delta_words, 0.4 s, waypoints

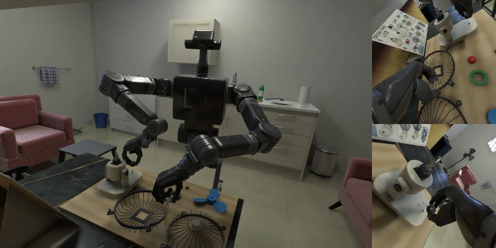R -217 427 802, -4 98 19, -99 -7 11, 18, tips 15 30 124, 24 63 125, 6 64 125, -10 42 56, -22 41 51. L -34 428 560, 0 100 0, 100 0 -1, 22, tips 15 -28 124, 24 -65 126, 6 -65 125, -10 -40 66, -22 -39 59. Base. Camera 1267, 2 28 96, 100 -6 0

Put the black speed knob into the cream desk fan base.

R left 2 tipaway 0 close 14t501510497i499496499m500494498r500500500l500500500 L right 0 open 1t500500500i500500499m500500500r500500500l500500501 B500500500
